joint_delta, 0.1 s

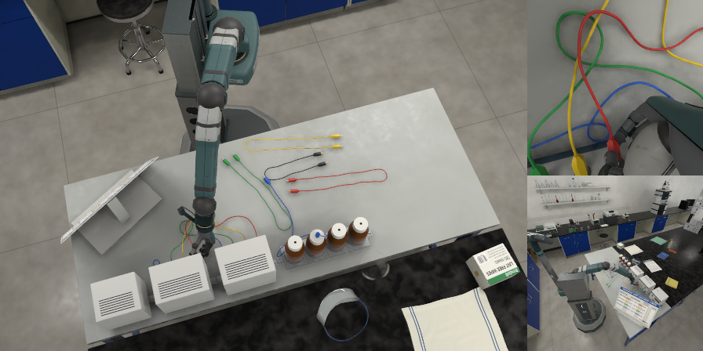R joints 92 69 61 19 -146, 8 -764 43, -36 -83 -42, 46 23 -86, 3, tips 18 33 107, 18 58 109, 6 45 62. Torso joints 661. Base. Camera 350 -1264 1943, -6 41 -91, 100 9 -3

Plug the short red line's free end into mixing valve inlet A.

R499503496499500497t501513493i503487493m500500500 B500500500
